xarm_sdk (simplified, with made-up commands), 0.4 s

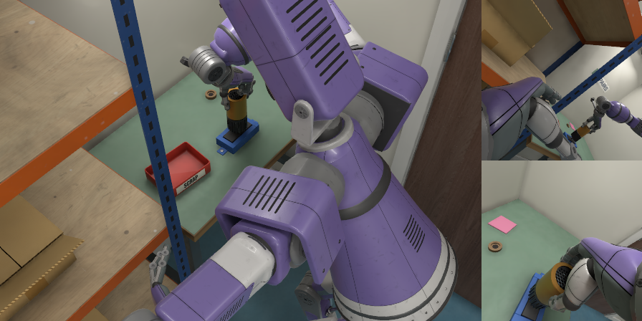R 432 -267 155, 0 0 -100, -23 -97 0, 51, tips 14 13 124, 24 79 125, 6 80 125, -10 43 56. L 230 243 230, 4 -100 -3, -100 -3 -8, 96, tips 15 12 123, 21 -106 124, 4 -106 125, -13 -107 122. Base. Camera -139 625 1170, 34 -54 -77, -86 -50 -3
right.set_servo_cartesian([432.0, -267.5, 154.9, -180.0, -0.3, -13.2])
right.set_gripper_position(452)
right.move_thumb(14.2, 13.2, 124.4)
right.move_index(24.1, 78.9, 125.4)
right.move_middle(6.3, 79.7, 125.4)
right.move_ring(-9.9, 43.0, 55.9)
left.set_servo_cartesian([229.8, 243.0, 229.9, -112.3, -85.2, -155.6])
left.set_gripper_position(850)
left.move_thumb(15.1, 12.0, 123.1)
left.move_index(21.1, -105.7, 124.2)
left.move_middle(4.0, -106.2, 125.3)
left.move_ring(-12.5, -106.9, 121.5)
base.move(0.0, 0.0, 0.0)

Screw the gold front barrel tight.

right.set_servo_cartesian([431.9, -267.6, 154.6, -180.0, -0.1, -13.5])
right.set_gripper_position(435)
right.move_thumb(14.6, 12.1, 124.4)
right.move_index(24.1, 79.9, 125.4)
right.move_middle(6.4, 80.7, 125.2)
left.set_servo_cartesian([229.8, 242.7, 230.3, -112.4, -85.2, -155.6])
